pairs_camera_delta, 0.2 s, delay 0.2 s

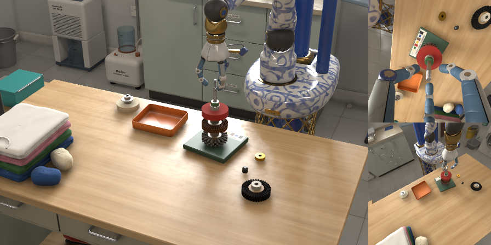R 103 -133 1857, 2 85 52, -61 43 -67, 46, tips 0 -31 146, 27 15 147, -27 15 146. Base. Camera 1105, -2 -86 -52

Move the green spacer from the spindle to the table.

position x=+0 y=+30 z=+19 rotation rx=-0.3 ry=+0.1 rz=-0.1 grip=+1 thumb thumb_x=+0 thumb_y=-1 thumb_z=+0 index index_x=+0 index_y=+1 index_z=+0 middle middle_x=+0 middle_y=+0 middle_z=+0 | base forward=+0 left=+0 turn_left=+0.0
